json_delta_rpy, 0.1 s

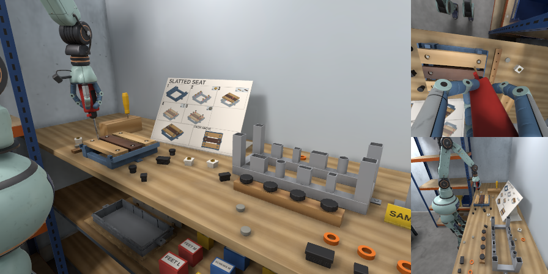R 324 177 186, 3 7 -100, 39 92 8, 28, tips 0 -8 138, 8 30 142, -24 -11 138. Base. Camera -114 -726 354, 74 60 -30, 62 -78 -2

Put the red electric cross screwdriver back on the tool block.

{"arm": {"grip": 0.21}}
